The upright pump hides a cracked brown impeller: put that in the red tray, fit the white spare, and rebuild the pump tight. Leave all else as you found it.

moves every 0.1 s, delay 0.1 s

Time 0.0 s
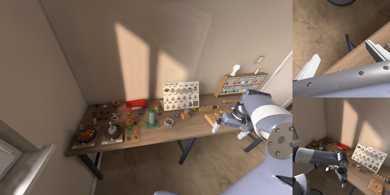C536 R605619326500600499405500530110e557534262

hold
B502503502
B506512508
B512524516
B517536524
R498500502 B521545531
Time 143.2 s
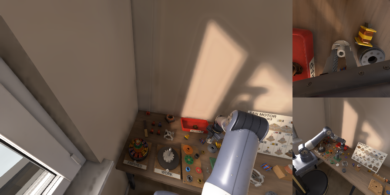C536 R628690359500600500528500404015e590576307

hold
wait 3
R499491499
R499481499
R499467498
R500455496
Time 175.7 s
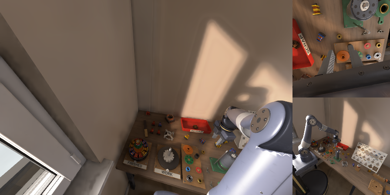C536 R606652335500600499504499400034e569543281

R498557502
R500553500
R500540499
R500525499
R500511499
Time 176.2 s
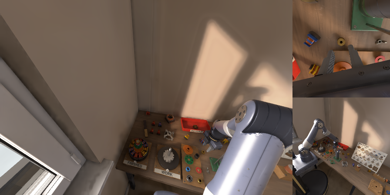C536 R604678336499600500509500400034e576552292

R500503499
hold
hold
R500507500
R500516500
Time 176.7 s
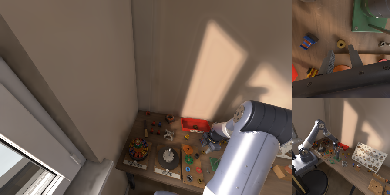C536 R605681336500600500509500400034e577554294

R500523499
R500524499
R500518499
R500510500500500500465
hold
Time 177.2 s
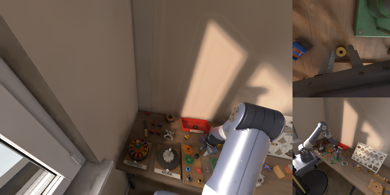C536 R605692336499600500509500400032e581560300

hold
hold
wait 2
R500490499
R500479499
R499463499
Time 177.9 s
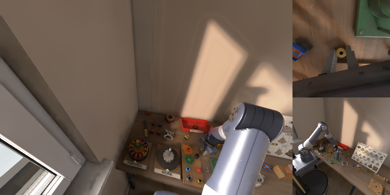C536 R604690336499600500509500400023e579558298

R499450499
R501442498
R503441496
R507441491
R513443485
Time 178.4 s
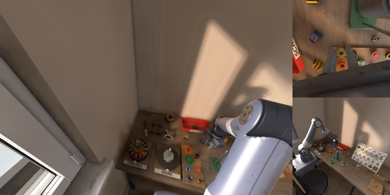C536 R605662335500600500508500400023e570544282

R520450478
R524460473
R527475471
R527491471
R524505474
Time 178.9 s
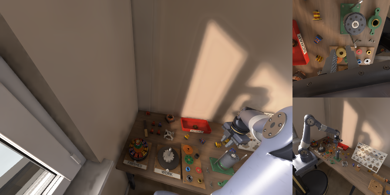C536 R616641324499600500508500400023e567539270

R519512478
R513516486
R507516492500500499500
R503510496
hold
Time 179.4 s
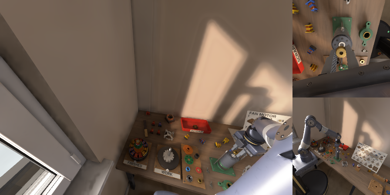C536 R625648314499600500509500400023e572540269

hold
hold
R500504501
R500508501
R500509500
R500507499
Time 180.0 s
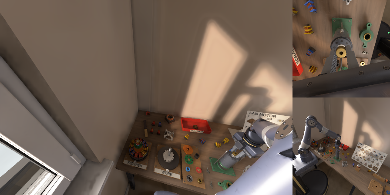C536 R625650314500600500509500400023e574541270

R500505499
hold
hold
R500500500500524500500
R500501500500549500500
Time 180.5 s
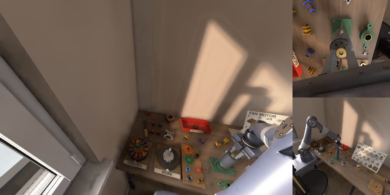C536 R625652314500600500505500400023e574541271

R500501500500559500500
R500501500500560500500
R500501500501560500500
R500501500501560500500
R500501500500559500500
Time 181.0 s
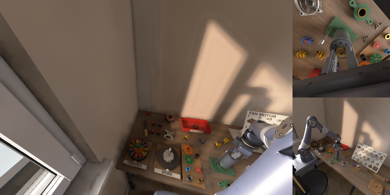C536 R625652314500600500419500441023e574541271

R500501500500559500500
R500501500501560500500
R500501500501560500500
R500501500501560500500
R500501500501560501500
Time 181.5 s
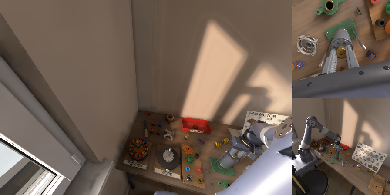C536 R625652314500600500411500546023e574541271

R500501500501559501500
R500501500501559500500
R500501500500560500500
R500501500501560500500
R500501500501560500500
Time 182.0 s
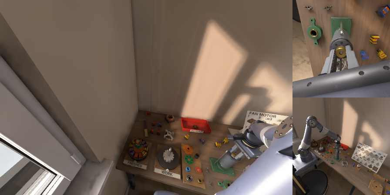C536 R625652314500600500513500599023e574541271

R500501500501560500500
R500501500501560500500
R500501500501559500500
R500501500501559500500
R500501500501560500500
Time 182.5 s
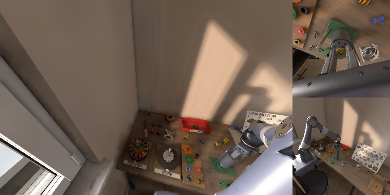C536 R625652314500600500595500532023e574541271

R500501500501560500500
R500501500500555500500
R500501500500535500500
R500501500500513500500
hold
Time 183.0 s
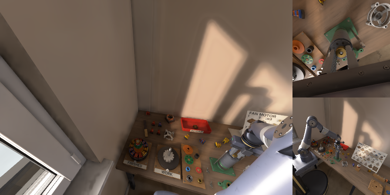C536 R625652314500600500586500448023e574541271

hold
R500501500500500500510
hold
hold
hold
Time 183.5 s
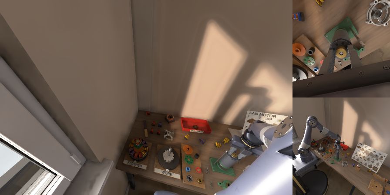C536 R625652314500600499585500447033e574541271

R500499499501495500500
R500499499500476500500
R499500499500456500500
R499500500500446500500
R500499500500444500500
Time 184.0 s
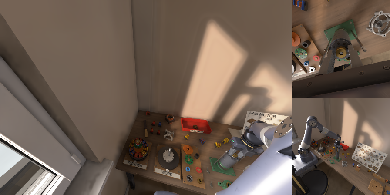C536 R625652314500600500598500479033e574541271

R500499500500443500500
R500500499500444500500
R500500499500444499500
R500499500500444499500
R500499500500444500500
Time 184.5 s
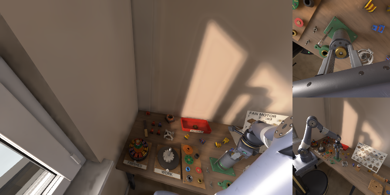C536 R625652314500600500566500575033e574541271

R500499499499444500500
R500500499499444500500
R499500500500443500500
R499500500500444500500
R500499499500444500500
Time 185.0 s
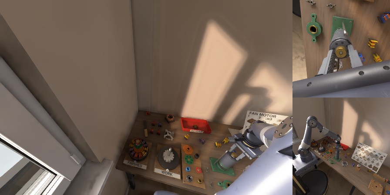C536 R625652314500600500468500595033e574541271

R500499499500444500500
R500499499500444499500
R500499500500443499500
R500500500500443500500
R500500500500443500500
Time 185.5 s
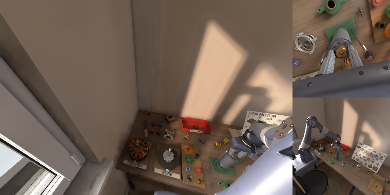C536 R625652314500600500400500509033e574541271

R500499499500443500500
R499499499499444499500
R499500499500447499500
R500500500500464500500
R500499500500483500467
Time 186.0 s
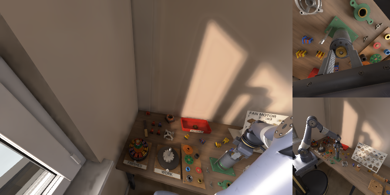C536 R625652314500600500439500421033e574541271

R500499500500494500500
hold
hold
R500500500500504500500
R500500500500524500500
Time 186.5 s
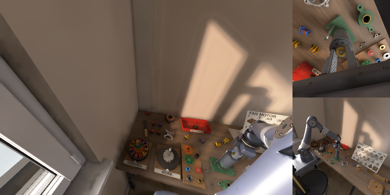C536 R625652314499600500446500416023e574541271

R500500500500545500500
R500500500500555500500
R500500500501557500500
R500500500501558500500
R500500500500558500500
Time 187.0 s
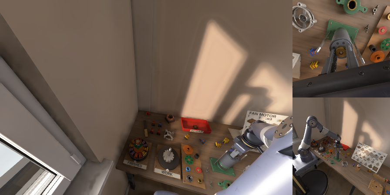C536 R625652314500600500401500487023e574541271

R500500500500557500500
R500500500501557500500
R500500500501557500500
R500500500501557500500
R500500500501556501500
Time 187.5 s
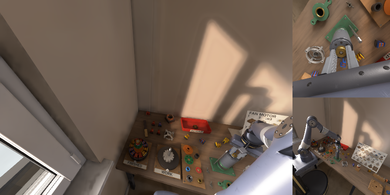C536 R625652314500600500441500581023e574541271

R500500500501557501500
R500500500501557500500
R499500500501557500500
R499500500501557500500
R500500500501557500500
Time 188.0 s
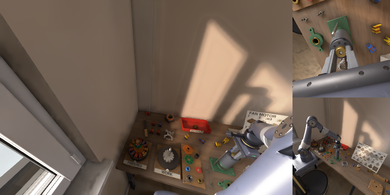C536 R625652314500600500542500591023e574541271

R500500500501557500500
R500500500501558500500
R500500501501557500500
R500500501500556500500
R500500501500556500500
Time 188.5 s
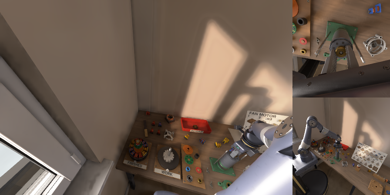C536 R625652314500600500600500507023e574541271

R500500501501553500500
R500500501501534500500
hold
hold
hold
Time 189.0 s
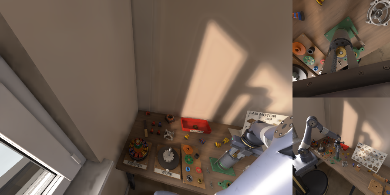C536 R625652314500600499585500448023e574541271

R500500501500500500510
hold
hold
R500499499
R500499499501487500500
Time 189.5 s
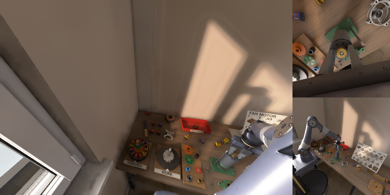C536 R625652314500600499585500447033e574541271

R500500499500465500500
R500500499500450499500
R500499500500444499500
R499499499500443500500
R500500499500444500500
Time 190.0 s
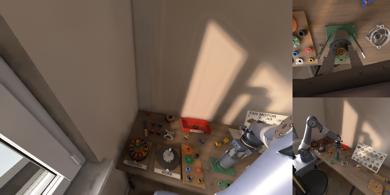C536 R625652314500600500598500520033e574541271

R500500499500444500500
R500500500500444500500
R500500500500444500500
R500499500500443499500
R499499499500443499500
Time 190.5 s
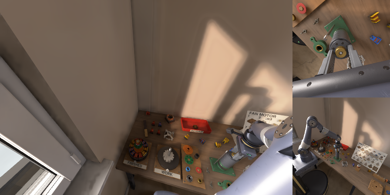C536 R625652314500600500530500595033e574541271

R499500499499444500500
R500500500499444500500
R500500500500444500500
R500499499500444500500
R500499499500444499500
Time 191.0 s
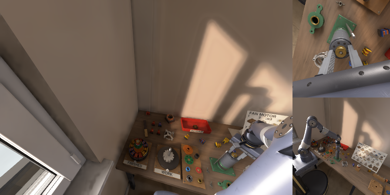C536 R625652314500600500432500573033e574541271

R500499500500444499500
R499500500500444500500
R500500500499444500500
R500500499499443500500
R500500499500443500500
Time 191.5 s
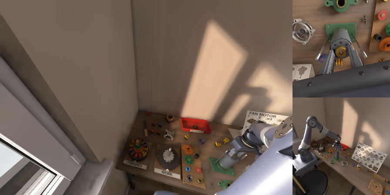C536 R625652314500600500403500477033e574541271

R500499499500444500500
R500499499500455499500
R499499500500473499500
R499500500500489500467
hold
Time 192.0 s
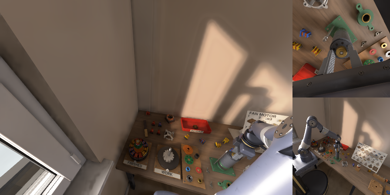C536 R625652314500600500446500416033e574541271

hold
hold
hold
hold
R500499500500513500500
R500499500501535500500
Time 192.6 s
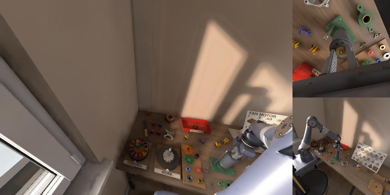C536 R625652314500600500445499417023e574541271

R500500500501551500500
R500500500500556500500
R500500500500557500500
R500500500501558500500
R500500500501558500500
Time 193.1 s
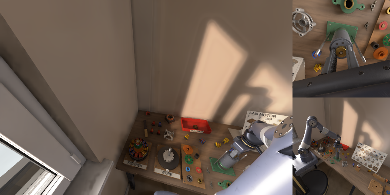C536 R625652314500600500400500497023e574541271

R500500500500557500500
R500500500500557500500
R500500500501557500500
R500500500501557500500
R500500500501558500500
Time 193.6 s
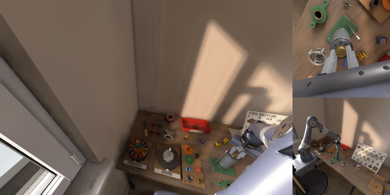C536 R625652314500600500450500586023e574541271

R499500500501557500500
R499500500501556500500
R499500500501557500500
R499500500501557500500
R499500500501557500500
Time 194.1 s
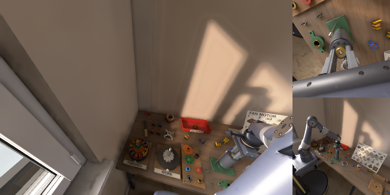C536 R625652314500600499552501586023e574541271

R500500500501557500500
R500500501501557500500
R500500501501557500500
R500500501501557500500
R500500501501557500500
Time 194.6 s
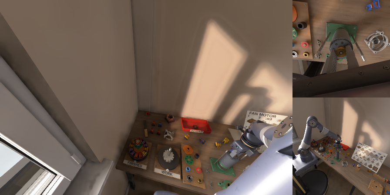C536 R625652314500600499600500506023e575541271

R500499501501545499500
R500499501501522499500
hold
hold
R500499501500499500510
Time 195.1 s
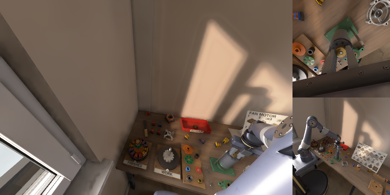C536 R625652314500600499585500447023e574541271

hold
R500500500
R500500499
R500500499501496500500
R500499499500477500500
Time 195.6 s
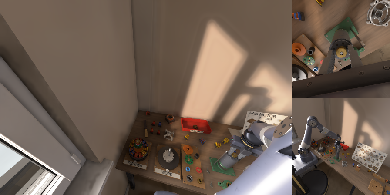C536 R625652314500600500586500448033e574541271

R500499499500456500500
R500500500500445500500
R500500500500444500500
R500500500500444499500
R499499499500444499500
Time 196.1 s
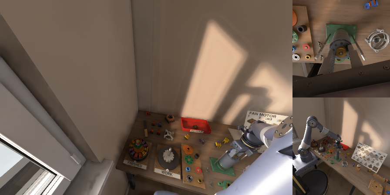C536 R625652314500600500595500531033e574541271

R499499499500444500500
R500500500500443500500
R500500500500444500500
R500500499500444500500
R500499499500443500500
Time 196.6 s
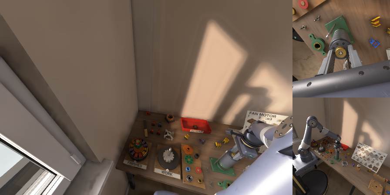C536 R625652314500600500531500595033e574541271

R500499499500443499500
R500500500500444499500
R500500500499444499500
R500500500499444500500
R499499499500444500500
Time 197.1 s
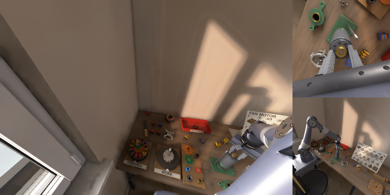C536 R625652314500600500425500566033e574541271

R499499499500443500500
R500500499500444500500
R500500500500443500500
R500500500500444499500
R500499500500444499500
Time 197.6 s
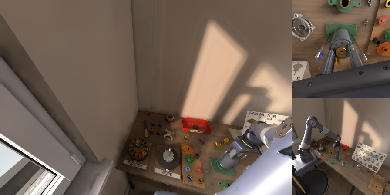C536 R625652314499600500406500467033e574541271

R500499499500447499500
R500500499500463500500
R499500499500483500467
R500500500500494500500
hold
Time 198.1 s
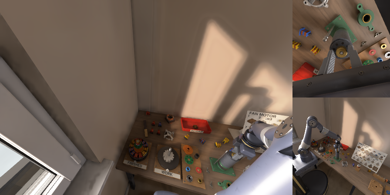C536 R625652314500600500446500416025e574541271

R500499500
R500499500500504500500
R500499500500524500500
R500499500500545500500
R500499500500555500500
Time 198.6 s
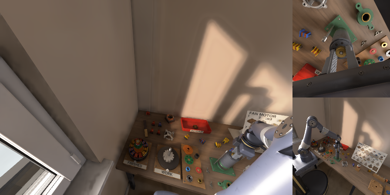C536 R625652314500600500428500431023e574541271

R500499500500557500500
R500499500500557500500
R500499500501557500500
R500499500501557500500
R500499500501557501500
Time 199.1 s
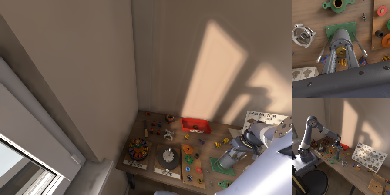C536 R625652314500600500404500529023e574541271

R500499500501557501500
R500499500501557500500
R500499500501557500500
R500499500501557500500
R500500500501558500500
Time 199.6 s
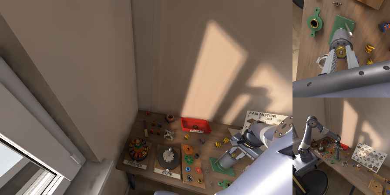C536 R625652314500600500469500595023e574541271

R500500500501558500500
R500500500501557500500
R500500500501557500500
R500500500501557500500
R500500500501557500500
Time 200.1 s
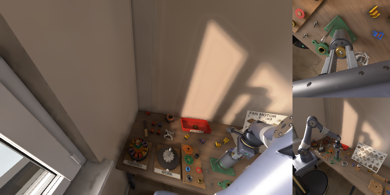C536 R625652314500600499575501566023e575541271

R500499500501558500500
R500499500501558500500
R500499500501557500500
R500500500500554500500
R500500500500534500500
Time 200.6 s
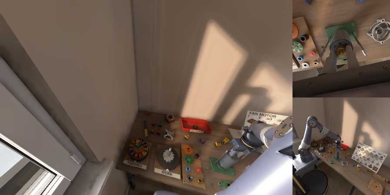C536 R625652314500600500597500476024e575541271

R500500499500513500500
hold
hold
R499500499500501500511
hold
